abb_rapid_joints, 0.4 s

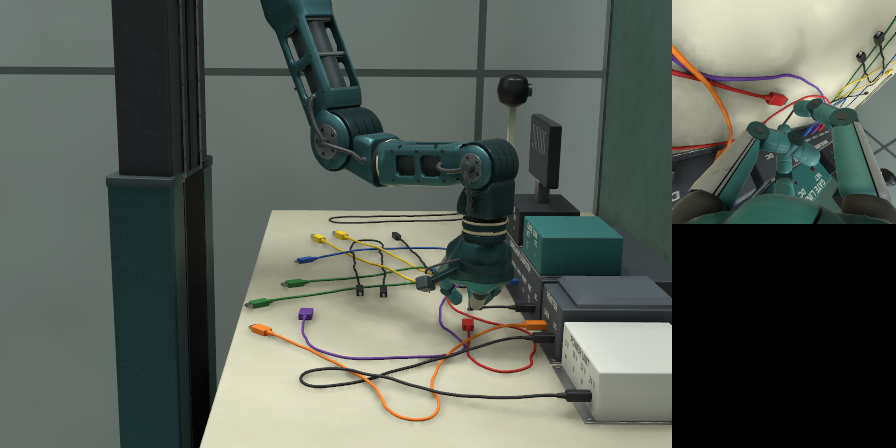R joints 38 21 75 0 -97 -136, 398 -166 43, -9 64 -77, -10 76 64, 32, tips 0 29 107, 19 11 152, -19 11 152. Torso joints 791. Base. Camera 393 -1528 480, -14 96 -23, 99 14 1
MoveAbsJ [38.1,21.4,75.1,-0.2,-96.6,-135.8], vmax, fine, tool0;
g_MoveTo 32.1;
Set_thumb [0.0,29.4,106.8];
Set_index [19.1,11.0,152.4];
Set_middle [-18.7,10.8,152.4];
Set_torso [791.4];
Set_base [0.0,0.0,0.0];

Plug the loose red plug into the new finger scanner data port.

MoveAbsJ [38.6,20.7,74.0,-0.1,-94.8,-134.0], vmax, fine, tool0;
Set_thumb [0.0,29.5,106.7];
Set_index [18.9,11.1,152.4];
Set_middle [-18.6,10.9,151.8];
